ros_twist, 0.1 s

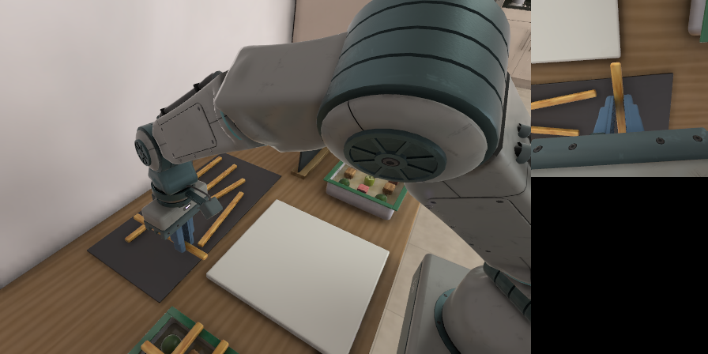R 590 118 66, 1 0 -100, 3 100 0, 12. Base. Camera 278 387 537, 37 -70 -62, -87 -49 4

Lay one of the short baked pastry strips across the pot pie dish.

twist: {linear: {x: -0.144, y: -0.194, z: 0.023}, angular: {x: 0.01, y: -0.02, z: -0.05}}
gripper: {position: 0.010}
cmd_vel: {linear: {x: 0.000, y: 0.000}, angular: {z: 0.00}}
